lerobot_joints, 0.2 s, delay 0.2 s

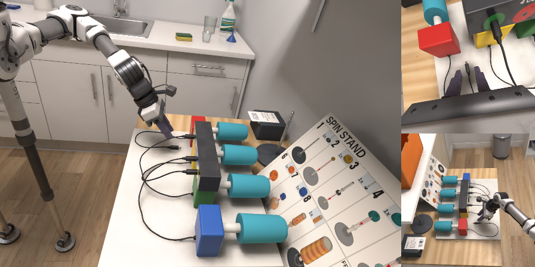R joints -94 93 99 140 124 65 116, 640 148 91, 53 9 -85, 17 -99 0, 30. Torso joints 600. Camera 756 -500 553, -2 82 -57, 99 11 13
{"j1.pos": -93.8, "j2.pos": 92.9, "j3.pos": 98.8, "j4.pos": 139.8, "j5.pos": 123.7, "j6.pos": 65.5, "j7.pos": 115.8, "grip.pos": 27, "t1.pos": 599.7}

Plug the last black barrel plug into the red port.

{"j1.pos": -93.1, "j2.pos": 88.9, "j3.pos": 104.3, "j4.pos": 137.4, "j5.pos": 130.3, "j6.pos": 64.3, "j7.pos": 115.9, "grip.pos": 27, "t1.pos": 600.3}
